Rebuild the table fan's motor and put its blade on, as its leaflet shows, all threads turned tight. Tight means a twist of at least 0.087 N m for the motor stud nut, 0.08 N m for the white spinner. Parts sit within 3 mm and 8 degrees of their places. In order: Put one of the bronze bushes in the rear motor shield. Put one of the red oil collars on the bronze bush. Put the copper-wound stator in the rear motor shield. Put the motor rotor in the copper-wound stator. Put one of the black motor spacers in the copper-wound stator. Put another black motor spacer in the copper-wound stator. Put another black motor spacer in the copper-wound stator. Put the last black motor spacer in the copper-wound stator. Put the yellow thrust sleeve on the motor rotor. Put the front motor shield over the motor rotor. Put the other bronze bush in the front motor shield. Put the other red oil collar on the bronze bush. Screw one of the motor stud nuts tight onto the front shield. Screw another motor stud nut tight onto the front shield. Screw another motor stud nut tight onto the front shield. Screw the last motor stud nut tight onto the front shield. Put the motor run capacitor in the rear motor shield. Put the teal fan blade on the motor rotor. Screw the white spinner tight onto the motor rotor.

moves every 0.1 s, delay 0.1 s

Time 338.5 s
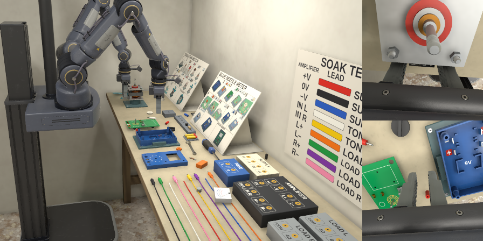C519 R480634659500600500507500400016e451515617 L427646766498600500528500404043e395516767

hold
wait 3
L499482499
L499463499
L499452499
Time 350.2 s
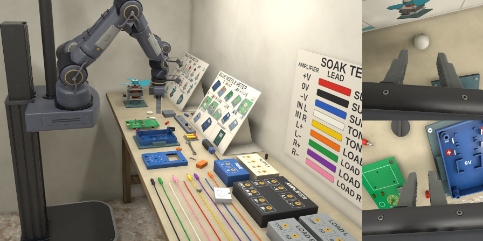C519 R480634659500600500507500400016e451515617 L481640797499600500498500400042e415542776

L499512499
L499504499
L499500499
hold
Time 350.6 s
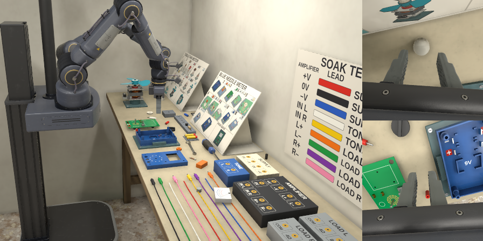C519 R480634659500600500507500400016e451515617 L481645797500600500498500400042e417546776

hold
L499500499500507500500
L499502499500515500500
L498503500500518500500
L498503500500518499500
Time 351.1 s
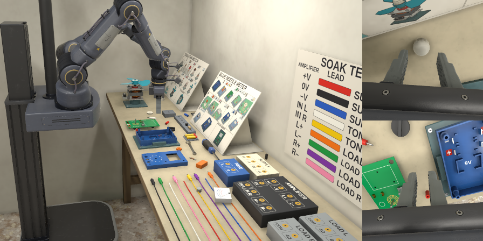C519 R480634659500600500507500400016e451515617 L481646797500600500488500401042e417546777

L498503500500517500500
L498503500500518500500
L499503500500518500500
L498504499500517500500
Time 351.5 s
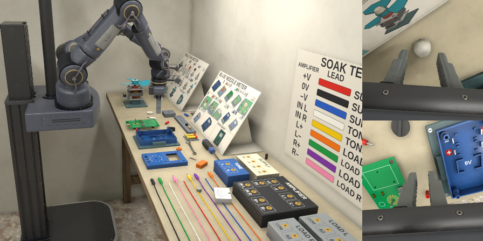C519 R480634659500600500507500400016e451515617 L480648797500600500461500408042e416548778

L498503499500517500500
L499503500500516500500
L499509500500511500500e499511505
L498516499500506500500
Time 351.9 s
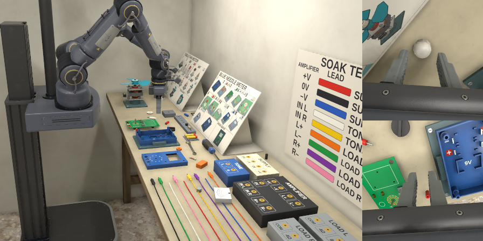C519 R480634659500600500507500400016e451515617 L480650797500600500439500421042e415550780

L498519499
L500517500
L499510500
L499503500
